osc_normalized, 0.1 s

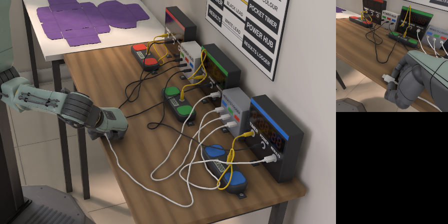R 345 98 776, -31 20 -93, 54 84 0, 4, tips 23 39 127, 24 70 129, 8 53 86, -13 49 76. Base. Camera 1005 -902 1702, -34 75 -57, 90 43 4

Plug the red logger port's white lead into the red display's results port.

[0.001, 0.000, 0.025, 0.000, 0.000, 0.000, 1.00, 0.000, 0.000, 0.000, 0.000, 0.000, 0.000, 0.002, 0.000, -0.007, 0.000, 0.000, -0.006, 0.000, 0.000, 0.000]
